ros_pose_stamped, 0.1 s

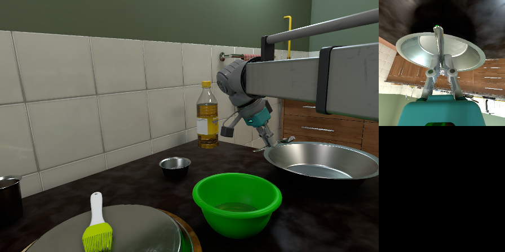R 182 -796 887, -49 -5 -87, 40 -90 -16, 5. Camera 393 -199 1076, 0 -98 -22, -100 2 -5
pose: {position: {x: 0.1816, y: -0.7956, z: 0.8874}, orientation: {x: -0.943, y: -0.217, z: 0.251, w: 0.029}}
gripper: {position: 0.0051}

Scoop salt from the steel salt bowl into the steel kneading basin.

pose: {position: {x: 0.1369, y: -0.7865, z: 0.8762}, orientation: {x: -0.963, y: -0.193, z: 0.179, w: 0.052}}
gripper: {position: 0.0001}
